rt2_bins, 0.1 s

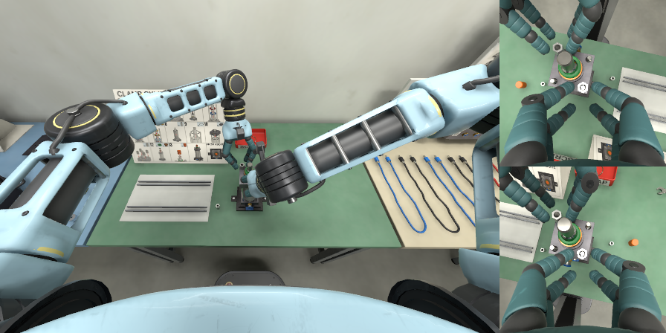R 371 -28 190, 44 10 -89, 22 -98 0, 23, tips 18 -19 131, 19 19 131, -19 18 131, -19 -18 131. L 455 27 189, -44 -10 -89, -21 98 0, 23, tips 19 20 131, 19 -19 131, -19 -18 131, -19 18 131. Base. Head 0 54. Camera 127 0 620, 58 0 -81, 0 -100 0

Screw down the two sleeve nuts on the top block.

0 129 125 128 128 128 165 202 128 128 128 128 128 128 128 129 128 128 128 128 127 131 128 128 128 165 203 128 128 128 128 128 128 128 128 128 128 128 128 128 128 128 128 128
